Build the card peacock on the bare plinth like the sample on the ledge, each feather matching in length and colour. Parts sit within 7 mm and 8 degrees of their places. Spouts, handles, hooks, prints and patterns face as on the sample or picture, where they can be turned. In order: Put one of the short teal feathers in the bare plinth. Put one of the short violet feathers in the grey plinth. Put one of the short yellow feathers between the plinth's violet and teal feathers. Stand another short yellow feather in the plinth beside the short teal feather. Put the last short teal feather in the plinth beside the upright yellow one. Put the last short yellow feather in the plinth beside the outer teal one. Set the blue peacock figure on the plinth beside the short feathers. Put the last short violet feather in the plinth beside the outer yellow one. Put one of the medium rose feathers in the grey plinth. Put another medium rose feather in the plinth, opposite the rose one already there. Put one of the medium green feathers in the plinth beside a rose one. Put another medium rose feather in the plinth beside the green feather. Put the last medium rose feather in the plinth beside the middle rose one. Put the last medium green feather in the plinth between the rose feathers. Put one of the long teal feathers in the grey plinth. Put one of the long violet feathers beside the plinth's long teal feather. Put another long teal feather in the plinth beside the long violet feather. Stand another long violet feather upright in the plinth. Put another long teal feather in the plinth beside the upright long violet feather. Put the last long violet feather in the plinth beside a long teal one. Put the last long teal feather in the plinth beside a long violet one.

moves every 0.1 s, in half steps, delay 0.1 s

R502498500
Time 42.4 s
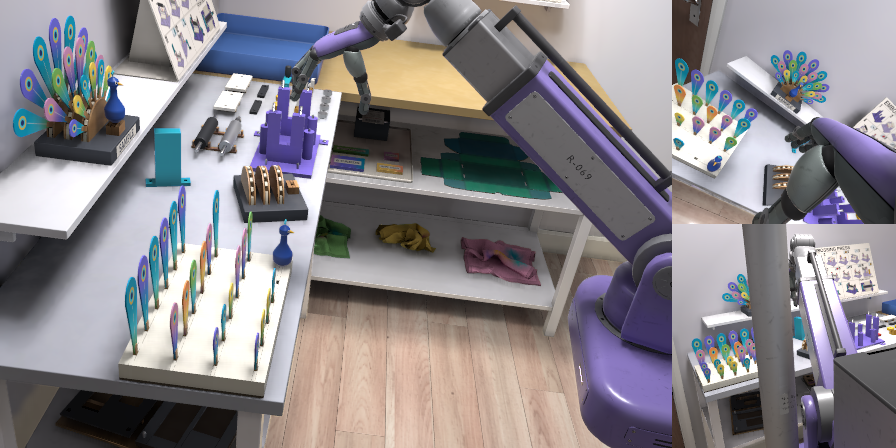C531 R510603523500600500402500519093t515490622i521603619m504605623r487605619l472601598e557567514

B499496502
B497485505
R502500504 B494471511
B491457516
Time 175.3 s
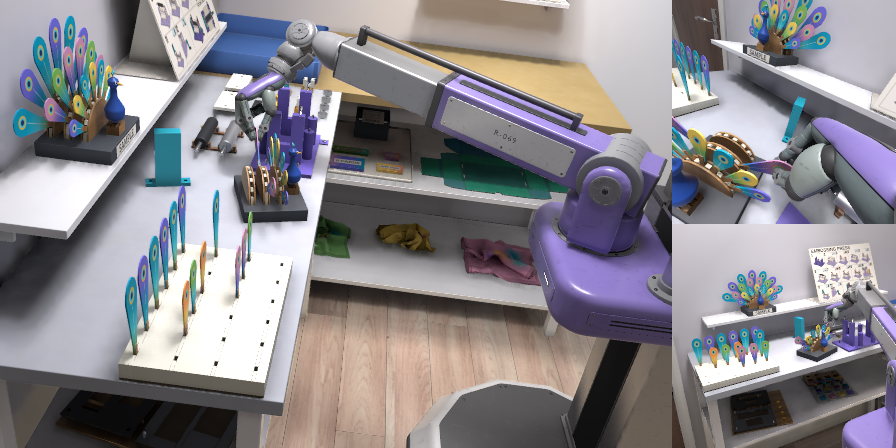C531 R476654595510591459404499473000t515541622i523553621m507553622r492528564l483531556e519613613

R502498500
hold
hold
hold
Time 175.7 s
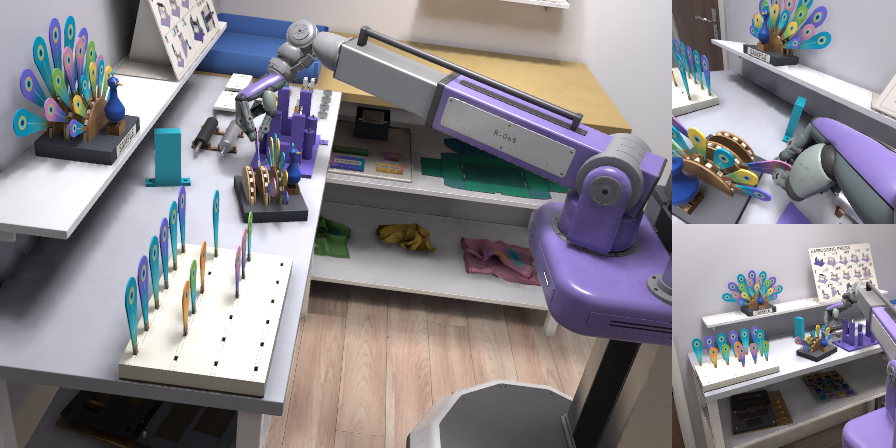C531 R476654595510591459404499473000t515541622i523553621m507553622r492529564l483531556e519613613

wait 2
R500498500t501512495i500496499
Rt500506498i500498500m499497499r500500499
R500500500t500499500i499500500m500501500r500500501l501500500
Ri499501500r499500500l500500499
R502502502r500500499l499500500
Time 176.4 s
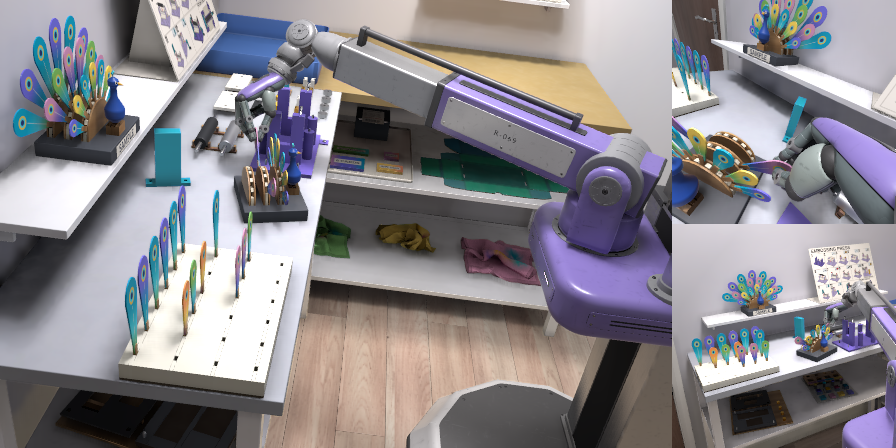C531 R476654595510591459404499473000t515540622i523554621m507554623r492528565l483531556e519613613

Rt500500499i500501500m500501499r500500499l500500501
R502500502t500499500i500502501m500502500l500500501
R500500502t500495500i500505501m500506500r500500501l501500502
R500498502t500493500i501506501m500507500r500500505l500500506
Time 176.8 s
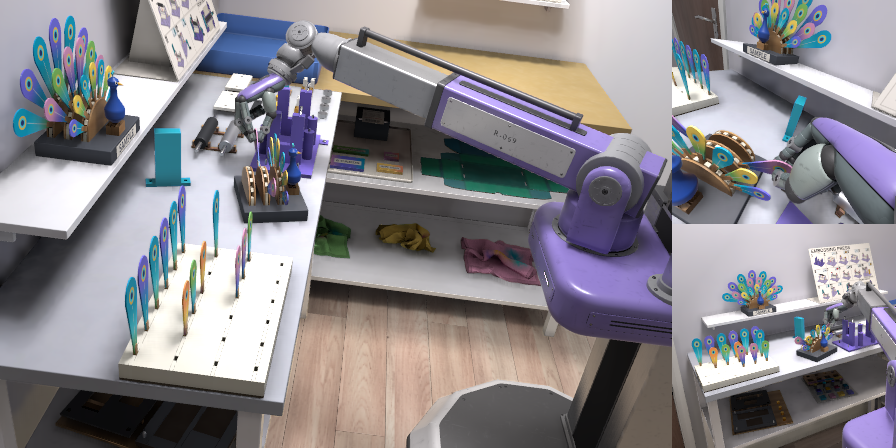C531 R476655595510591459404499473003t515539622i523556621m507556622r492528565l483531556e519614614

R500480504t500495500i501505501m500505500r500502509l500500510
R500460506l500500506
R500446502500502500500r500501505l500501507
R500442488502502500500i500501500r500501503l500501506
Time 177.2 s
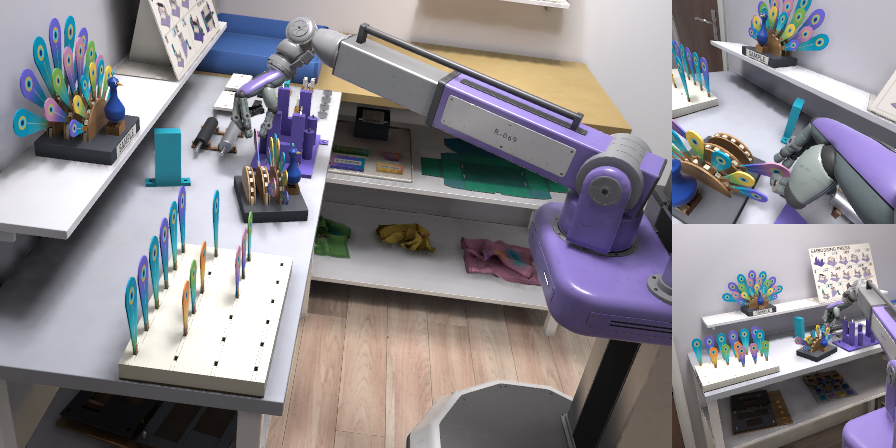C531 R476650596510591459404499474014t515533622i524562623m507562622r492530573l483531564e518608614

R505450450510502500500r499501503l500501502
R508460412520504503500r499501502l500501502
R511474386528508503500r500501502l500501502
R511484378532510503500
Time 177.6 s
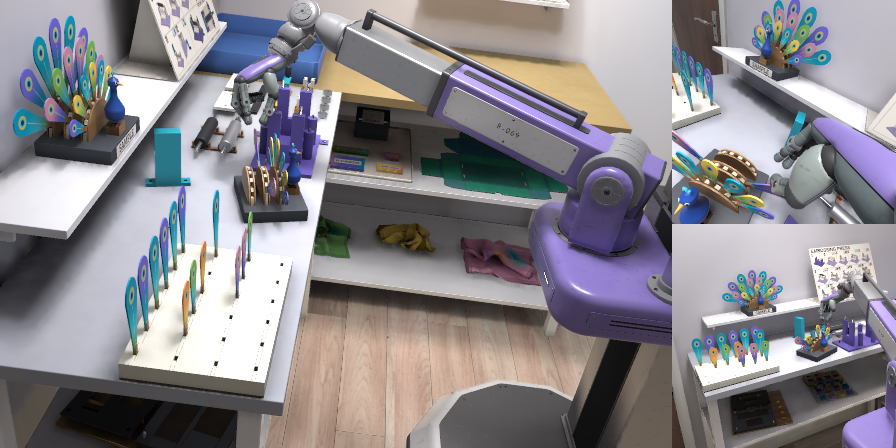C531 R476641584508594468403500476015t515533622i524562623m507562622r491531577l482532568e521599596

R511490378534510503500
R513492376536508503500l500500501
R513492376536508503500l500500501
R511494376536510503500
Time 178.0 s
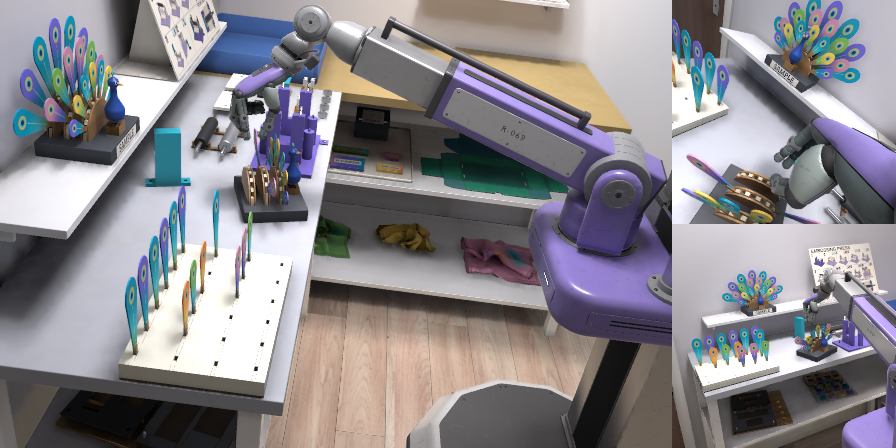C531 R478640560506599491402504483015t515533622i524562623m507562622r492532578l482532570e526595564

R511494376534510505500
R511494376534510505500
R511496378536508503500
R509496378536508503500
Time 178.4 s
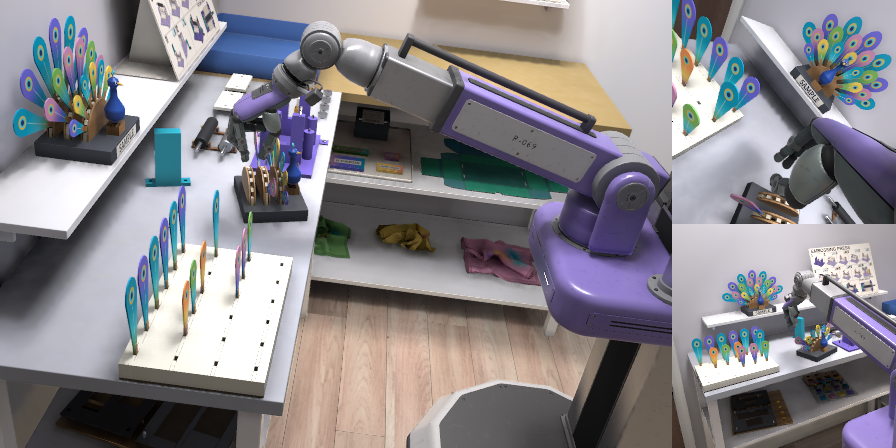C531 R480639539503599513401504490015t515533622i524562623m507562622r492532579l482532570e530595540

R509500382532508503500
R511502388528508503500
R509510408520506501500
R506516430512504500500
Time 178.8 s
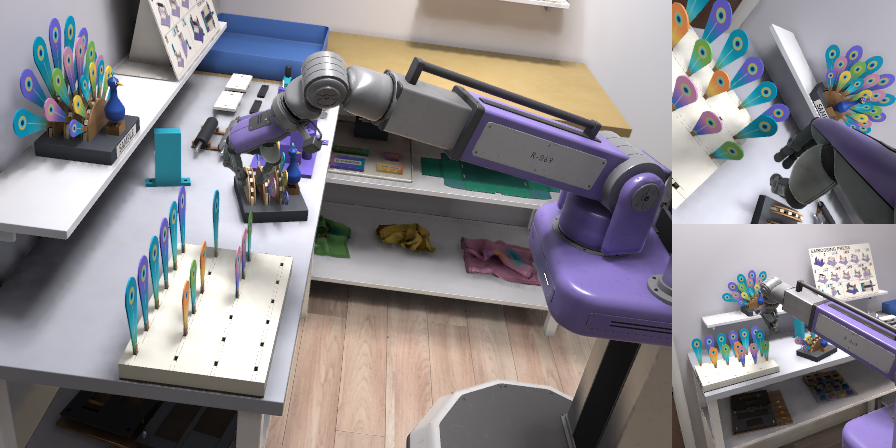C531 R482639513503593537400504498015t515533622i524562623m507562622r492532579l482532570e531597504

R505518462
R504516482
hold
R500502502500500500500
